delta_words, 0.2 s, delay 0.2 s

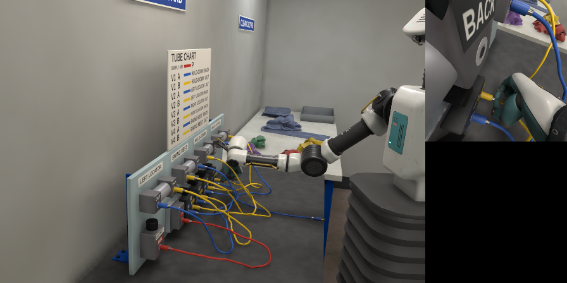R 66 618 1566, -38 92 -6, 35 20 92, 0, tips 16 39 107, 19 53 108, 7 46 62, -10 43 56, -22 42 51. Base. Camera 1510, 1 26 96, 100 -3 0

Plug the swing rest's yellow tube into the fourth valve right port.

R up 2 tipaway 0t506526480i506477480m500500500r500500500l500501500 B500500501
